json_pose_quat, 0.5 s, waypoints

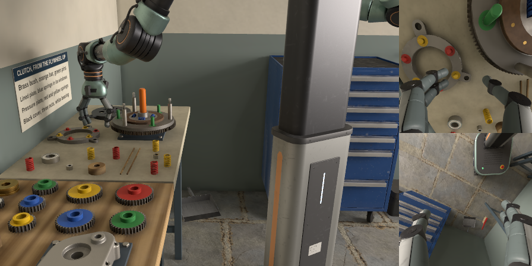R 301 -338 227, 0 0 -100, 0 100 0, 126, tips 0 -75 146, 12 74 147, -12 74 147. L 458 437 68, 0 1 -100, -74 -67 -1, 62, tips 0 40 146, 12 -39 147, -12 -39 147. Base. Camera -804 709 455, 83 -45 -32, -47 -88 1
{"right": {"position": [0.301, -0.338, 0.227], "rotation": [0.001, 0.000, 1.000, -0.001], "gripper": 0.126, "thumb": [0.000, -0.075, 0.146], "index": [0.012, 0.074, 0.147], "middle": [-0.012, 0.074, 0.147]}, "left": {"position": [0.458, 0.437, 0.068], "rotation": [0.004, -0.914, 0.405, 0.000], "gripper": 0.062, "thumb": [0.000, 0.040, 0.146], "index": [0.012, -0.039, 0.147], "middle": [-0.012, -0.039, 0.147]}, "base": [0.000, 0.000, 0.000]}

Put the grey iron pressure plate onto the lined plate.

{"left": {"position": [0.454, 0.462, 0.047], "rotation": [0.007, -0.845, 0.535, 0.000], "gripper": 0.063, "middle": [-0.012, -0.040, 0.147]}}
